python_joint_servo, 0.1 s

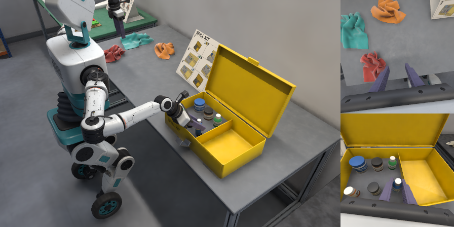R joints 86 119 -89 124 -109 45 -152, 393 -564 92, 69 -18 -70, -25 -97 0, 28. L joints 116 56 -83 108 110 -109 55, 404 266 228, 9 0 -100, -1 -100 0, 56. Torso joints 256. Base. Camera -256 -1285 994, 42 63 -65, 83 -56 -1
right.servo_j([1.500, 2.085, -1.551, 2.162, -1.901, 0.786, -2.661])
right.gripper.move(0.028)
left.servo_j([2.032, 0.984, -1.453, 1.886, 1.915, -1.904, 0.966])
left.gripper.move(0.056)
torso.move(0.256)
base.move(0.000, 0.000, 0.000)

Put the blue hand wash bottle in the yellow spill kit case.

right.servo_j([1.498, 2.076, -1.556, 2.157, -1.909, 0.781, -2.655])
right.gripper.move(0.022)
